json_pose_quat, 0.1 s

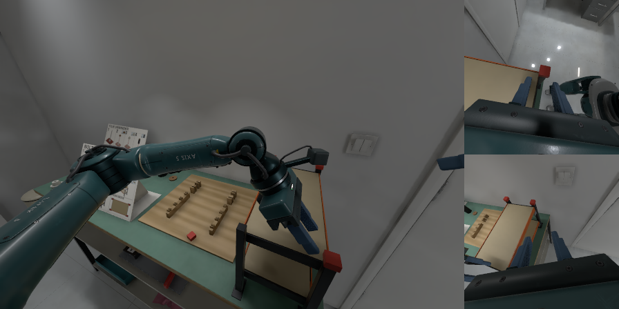R 406 -327 449, 75 14 -65, 21 -98 2, 40. L 337 -98 308, -16 -61 -77, -97 25 1, 40. Base. Head 10 26. Camera 119 15 574, 88 15 -44, 17 -99 0
{"right": {"position": [0.406, -0.327, 0.449], "rotation": [0.034, -0.902, -0.099, -0.418], "gripper": 0.040}, "left": {"position": [0.337, -0.098, 0.308], "rotation": [0.267, 0.579, -0.743, 0.203], "gripper": 0.040}, "base": [0.000, 0.000, 0.000], "head": [0.170, 0.456]}

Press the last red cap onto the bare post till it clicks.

{"right": {"position": [0.406, -0.326, 0.449]}, "left": {"position": [0.362, -0.048, 0.315], "rotation": [0.263, 0.592, -0.733, 0.208], "gripper": 0.043}}
